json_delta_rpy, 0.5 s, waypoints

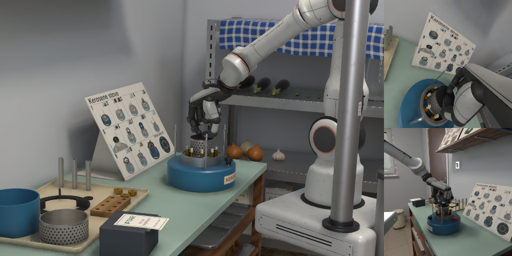R 553 -5 152, 5 -3 -100, 99 -14 5, 2, tips 25 49 155, 26 81 157, 9 64 89, -14 60 80, -31 59 72. Base. Camera -789 1433 607, 68 -70 -21, -72 -70 2

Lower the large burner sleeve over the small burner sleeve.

{"arm": {"position": {"x": 0.3, "y": 0.0, "z": 0.4}, "grip": 0.09, "thumb": {"thumb_x": -0.1, "thumb_y": -7.4, "thumb_z": -0.3}, "index": {"index_x": -0.9, "index_y": 8.9, "index_z": -0.4}, "middle": {"middle_x": 0.0, "middle_y": -3.3, "middle_z": 11.9}, "ring": {"ring_x": 0.1, "ring_y": -2.8, "ring_z": 8.0}, "little": {"little_x": -0.1, "little_y": -2.4, "little_z": 5.4}}, "base": {"forward": 0.1, "left": -0.1, "turn_left": 0.0}}
